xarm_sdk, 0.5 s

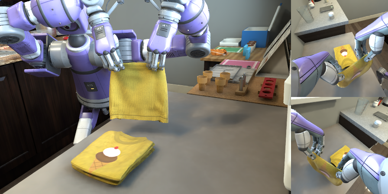R 367 217 267, -40 28 -87, 91 3 -41, 3, tips 14 41 122, 20 59 125, 4 59 125, -13 54 122. L 381 324 268, -46 -16 -87, -87 27 41, 2, tips 19 -41 123, 22 -59 126, 4 -56 124, -13 -52 122. Base. Camera 1116 354 442, -93 -8 -36, -6 100 -5
right.set_servo_cartesian([366.6, 217.4, 267.1, -154.6, -15.7, 84.8])
right.set_gripper_position(24)
right.move_thumb(14.4, 41.3, 122.5)
right.move_index(19.9, 59.1, 125.2)
right.move_middle(3.8, 58.8, 125.5)
right.move_ring(-12.5, 53.7, 122.1)
left.set_servo_cartesian([381.3, 324.2, 267.6, 154.9, -15.4, -99.9])
left.set_gripper_position(15)
left.move_thumb(19.5, -41.0, 123.2)
left.move_index(21.8, -58.8, 125.5)
left.move_middle(4.4, -56.4, 124.4)
left.move_ring(-12.9, -51.9, 121.9)
base.move(0.0, 0.0, 0.0)

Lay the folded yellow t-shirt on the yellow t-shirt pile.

right.set_servo_cartesian([364.5, 211.5, 257.8, -153.4, -15.5, 74.3])
right.set_gripper_position(0)
right.move_thumb(18.0, 60.9, 113.7)
right.move_index(19.9, 45.2, 119.8)
right.move_middle(4.1, 51.7, 122.1)
right.move_ring(-12.4, 53.3, 121.8)
left.set_servo_cartesian([397.2, 313.5, 257.3, 153.7, -15.6, -110.0])
left.set_gripper_position(0)
left.move_thumb(18.0, -61.9, 113.8)
left.move_index(20.2, -43.4, 119.4)
left.move_middle(4.1, -51.4, 122.4)
left.move_ring(-12.9, -51.8, 121.9)
base.move(0.0, -0.1, 0.0)
